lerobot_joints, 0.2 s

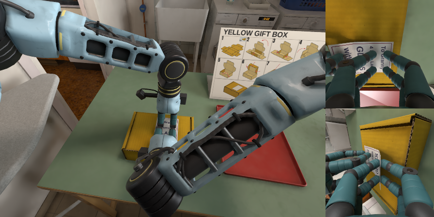R joints 117 -2 -109 130 60 -91 -46, 368 36 100, 77 2 -64, -64 -2 -77, 0, tips 19 -6 130, 19 7 129, -19 6 129, -19 -6 129. L joints 125 16 -122 100 120 -67 -111, 443 38 96, 3 1 -100, 100 3 3, 12, tips 19 14 131, 19 -14 131, -19 -14 131, -19 14 131. Torso joints 592. Base. Head 8 47. Camera 133 11 492, 67 10 -73, 14 -99 0
{"right_j1.pos": 116.5, "right_j2.pos": -1.5, "right_j3.pos": -108.8, "right_j4.pos": 129.6, "right_j5.pos": 59.8, "right_j6.pos": -91.4, "right_j7.pos": -46.4, "right_grip.pos": 0, "right_thumb_x.pos": 18.7, "right_thumb_y.pos": -5.9, "right_thumb_z.pos": 129.7, "right_index_x.pos": 18.6, "right_index_y.pos": 6.5, "right_index_z.pos": 129.3, "right_middle_x.pos": -18.6, "right_middle_y.pos": 6.1, "right_middle_z.pos": 129.4, "right_ring_x.pos": -18.6, "right_ring_y.pos": -6.0, "right_ring_z.pos": 129.5, "left_j1.pos": 125.1, "left_j2.pos": 16.3, "left_j3.pos": -122.5, "left_j4.pos": 99.8, "left_j5.pos": 120.5, "left_j6.pos": -66.5, "left_j7.pos": -111.0, "left_grip.pos": 10, "left_thumb_x.pos": 18.6, "left_thumb_y.pos": 14.3, "left_thumb_z.pos": 131.2, "left_index_x.pos": 18.6, "left_index_y.pos": -13.6, "left_index_z.pos": 130.8, "left_middle_x.pos": -18.6, "left_middle_y.pos": -13.9, "left_middle_z.pos": 130.9, "left_ring_x.pos": -18.6, "left_ring_y.pos": 14.1, "left_ring_z.pos": 130.9, "t1.pos": 592.1, "forward.pos": 0.0, "left.pos": 0.0, "turn_left.pos": 0.0, "pan.pos": 8.1, "tilt.pos": 47.1}

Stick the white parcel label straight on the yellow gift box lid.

{"right_j1.pos": 116.5, "right_j2.pos": -1.3, "right_j3.pos": -108.7, "right_j4.pos": 129.7, "right_j5.pos": 59.9, "right_j6.pos": -91.3, "right_j7.pos": -46.5, "right_grip.pos": 0, "right_thumb_x.pos": 18.7, "right_thumb_y.pos": -0.7, "right_thumb_z.pos": 127.8, "right_index_x.pos": 18.6, "right_index_y.pos": -0.7, "right_index_z.pos": 125.4, "right_middle_x.pos": -18.6, "right_middle_y.pos": -2.8, "right_middle_z.pos": 125.4, "right_ring_x.pos": -18.6, "right_ring_y.pos": 4.0, "right_ring_z.pos": 124.5, "left_j1.pos": 124.1, "left_j2.pos": 16.3, "left_j3.pos": -123.0, "left_j4.pos": 100.2, "left_j5.pos": 119.4, "left_j6.pos": -65.2, "left_j7.pos": -110.5, "left_grip.pos": 11, "left_thumb_x.pos": 18.6, "left_thumb_y.pos": 14.5, "left_thumb_z.pos": 131.3, "left_index_x.pos": 18.6, "left_index_y.pos": -14.0, "left_index_z.pos": 130.9, "left_middle_x.pos": -18.6, "left_middle_y.pos": -14.2, "left_middle_z.pos": 130.6, "left_ring_x.pos": -18.6, "left_ring_y.pos": 14.4, "left_ring_z.pos": 130.6, "t1.pos": 592.1, "forward.pos": 0.0, "left.pos": 0.2, "turn_left.pos": 0.0, "pan.pos": 8.0, "tilt.pos": 47.1}
